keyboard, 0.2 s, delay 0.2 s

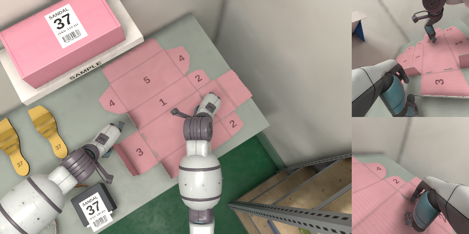R 112 1226 333, -10 99 12, 64 -3 77, 19, tips 23 34 149, 23 92 149, 8 56 79. L -229 1168 191, -4 100 6, -43 4 -90, 22, tips 25 -30 131, 25 -91 135, 9 -55 93. Base. Camera 1245, 0 97 24, 100 0 0

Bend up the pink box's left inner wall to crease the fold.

R> z3 thumb 1 9 -2 index 2 -8 -3 L> a6 r2 s4 i1 l2 z8 thumb -1 6 3 index 0 -4 4
